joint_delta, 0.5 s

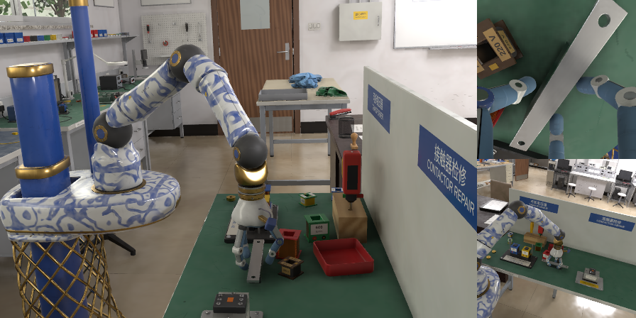R joints 20 51 -27 85 26 51 125, 483 -331 31, -1 -1 -100, -100 0 1, 53, tips 0 -35 146, 30 17 146, -29 17 146. Torso joints 511. Base. Camera 575 -1365 545, -11 96 -26, 99 10 -4

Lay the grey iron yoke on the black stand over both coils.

R502507503501504491498499t500503501i498499500m502499500 B500500500
